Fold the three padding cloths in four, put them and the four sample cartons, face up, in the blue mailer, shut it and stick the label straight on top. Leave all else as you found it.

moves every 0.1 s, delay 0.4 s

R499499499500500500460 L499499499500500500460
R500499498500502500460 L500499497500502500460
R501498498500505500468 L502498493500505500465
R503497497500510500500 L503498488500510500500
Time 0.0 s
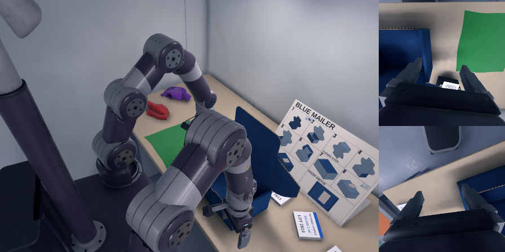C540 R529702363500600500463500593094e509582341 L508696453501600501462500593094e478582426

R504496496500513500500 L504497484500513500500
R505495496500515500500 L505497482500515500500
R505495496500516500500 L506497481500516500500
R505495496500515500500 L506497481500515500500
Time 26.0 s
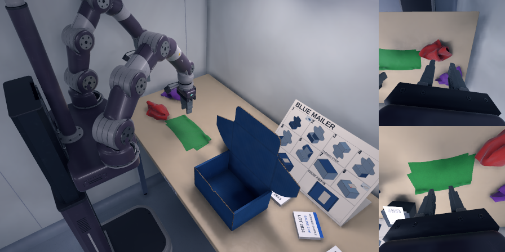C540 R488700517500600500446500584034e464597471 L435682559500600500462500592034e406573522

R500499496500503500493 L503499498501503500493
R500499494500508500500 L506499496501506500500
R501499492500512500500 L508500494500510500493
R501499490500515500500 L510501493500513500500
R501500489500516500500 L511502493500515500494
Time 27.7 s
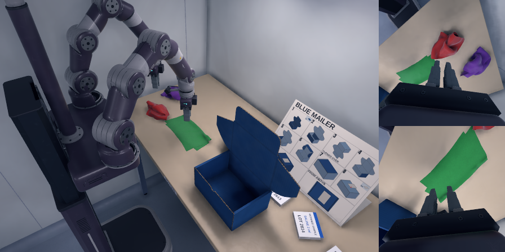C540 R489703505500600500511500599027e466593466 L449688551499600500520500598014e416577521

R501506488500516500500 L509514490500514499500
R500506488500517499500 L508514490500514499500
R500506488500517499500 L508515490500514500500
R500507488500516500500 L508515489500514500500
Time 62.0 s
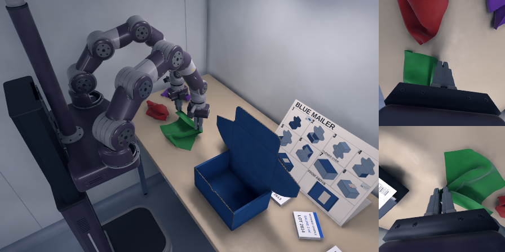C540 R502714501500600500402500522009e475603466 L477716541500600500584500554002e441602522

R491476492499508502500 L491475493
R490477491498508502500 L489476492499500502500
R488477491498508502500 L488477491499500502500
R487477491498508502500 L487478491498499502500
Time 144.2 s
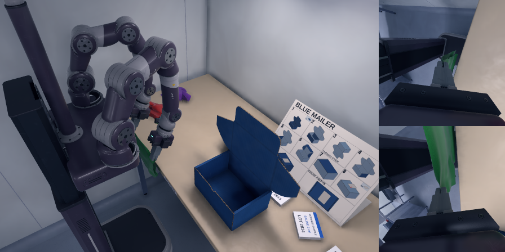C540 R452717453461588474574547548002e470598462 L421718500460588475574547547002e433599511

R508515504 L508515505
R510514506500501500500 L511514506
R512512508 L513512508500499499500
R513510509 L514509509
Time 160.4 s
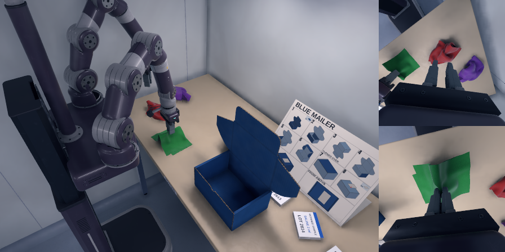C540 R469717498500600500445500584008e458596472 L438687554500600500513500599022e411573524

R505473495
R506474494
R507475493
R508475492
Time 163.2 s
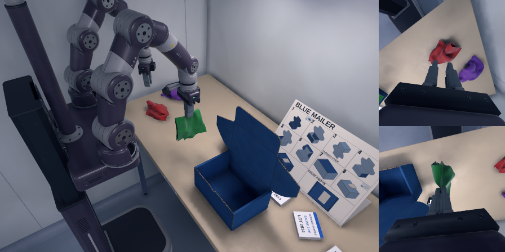C540 R492674473500600499446501584002e458569438 L438687554500600500513500599022e411573524

R514507482
R514507482501500499500
R514508482
R513509482
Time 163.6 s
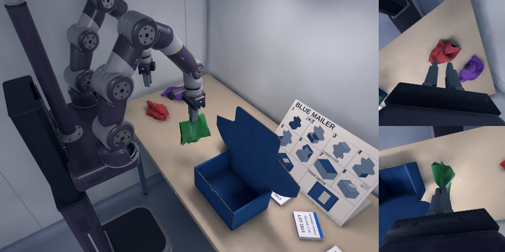C540 R498676467499600500446500584002e460569436 L438687554500600500513500599022e411573524

R512509482
R512509482
R512510482
R511511482
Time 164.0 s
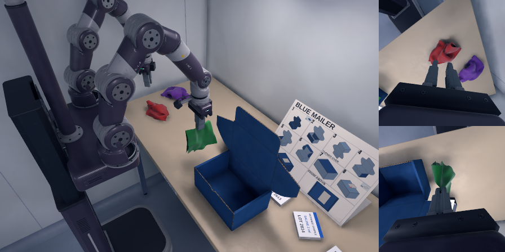C540 R503679460500600501446499584002e465571434 L438687554500600500513500599022e411573524

R511512483
R510512483
R510513483
R510514484
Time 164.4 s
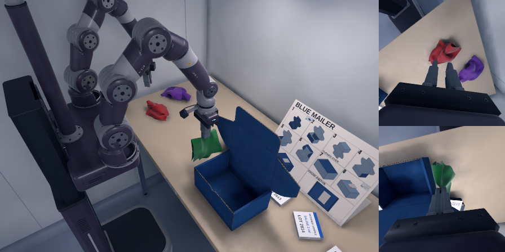C540 R509685452500600501446499584002e470573432 L438687554500600500513500599022e411573524

R509515485
R509515485
R509516486500500500500
R508517487
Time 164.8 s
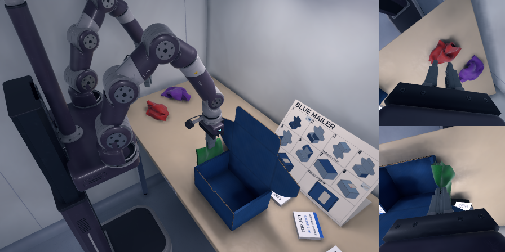C540 R514691444500600501446499584002e476576430 L438687554500600500513500599022e411573524

R507517487
R506518488
R507519488
R507519488
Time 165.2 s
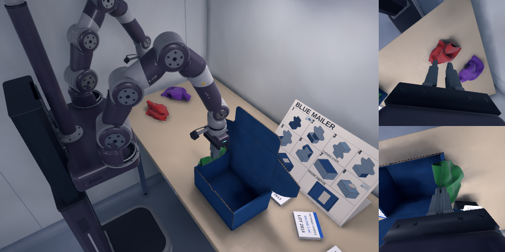C540 R518698438499600501446499584002e483581428 L438687554500600500513500599022e411573524

R507519489
R506518489
R506519489
R506519489
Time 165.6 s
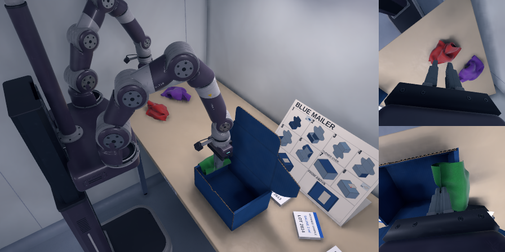C540 R522707433499600501445499584002e489588426 L438687554500600500513500599022e411573524

R506519489
R506518489
R507517488
R509516486
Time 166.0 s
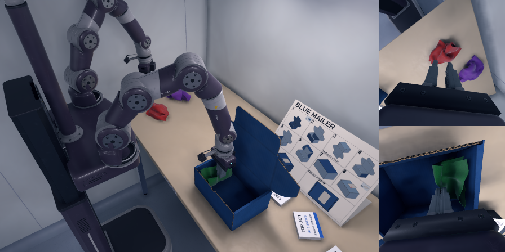C540 R525716428499600501445499584002e495595423 L438687554500600500513500599022e411573524

R510514485
R510512484
R511510482
R512507481
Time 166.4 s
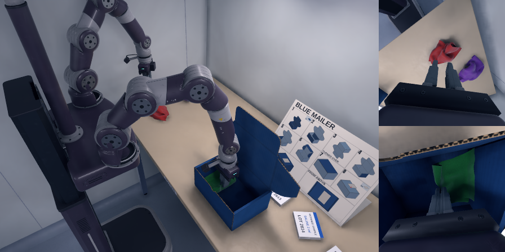C540 R528724422499600501445499584002e500602420 L438687554500600500513500599022e411573524

R512505482
R509503485
R506502489
R503501494
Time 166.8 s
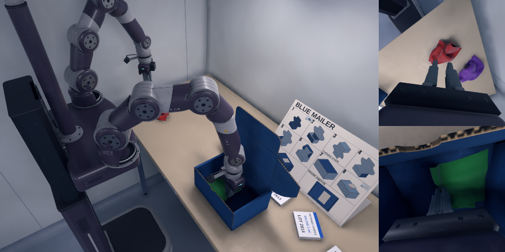C540 R533730415499600501445499584002e504609415 L438687554500600500513500599022e411573524

hold
hold
hold
R499498498
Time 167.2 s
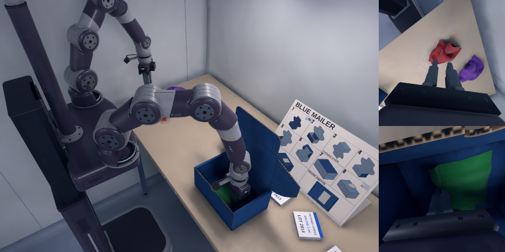C540 R537731409500600501445499584002e506612410 L438687554500600500513500599022e411573524

R500496497
hold
hold
hold
hold
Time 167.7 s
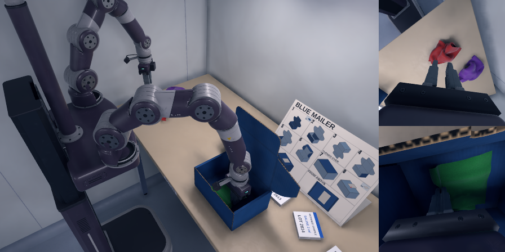C540 R537731409500600500445500584002e506612410 L438687554500600500513500599022e411573524

hold
R499498501
hold
R498499501
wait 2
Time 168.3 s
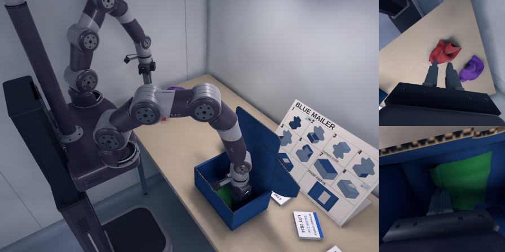C540 R538730408500600500445500584002e506611410 L438687554500600500513500599022e411573524

hold
R502495496499501499518
R504490492
R503481493
R501472497
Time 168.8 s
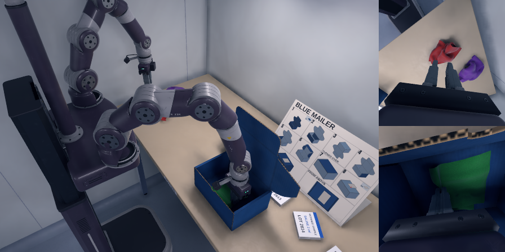C540 R537730409500600500445500584002e505611410 L438687554500600500513500599022e411573524

R498468500
R496468503
R495468504
R494469505
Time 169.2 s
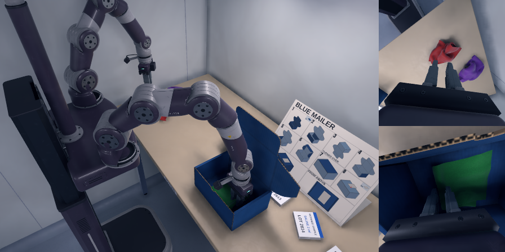C540 R539726406501600499446501584020e504608409 L438687554500600500513500599022e411573524

R492470506
R491470507
R489471510
R487473512
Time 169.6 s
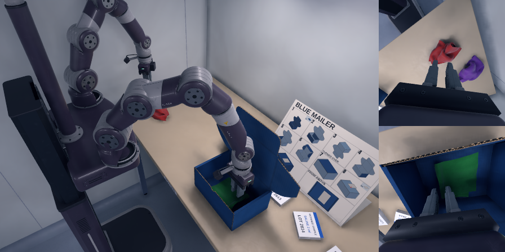C540 R538711407501600499446501584020e498597410 L438687554500600500513500599022e411573524

R485476515
R484478517
R483479518
R482481519
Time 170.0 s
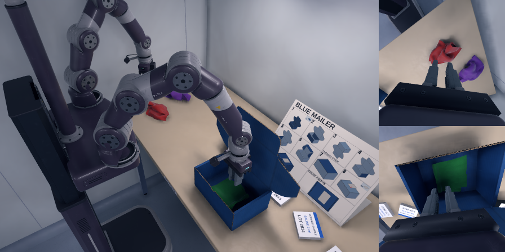C540 R535700410501600499446501584020e491587412 L438687554500600500513500599022e411573524

R481483520
R481485521
R481486522
R480488522
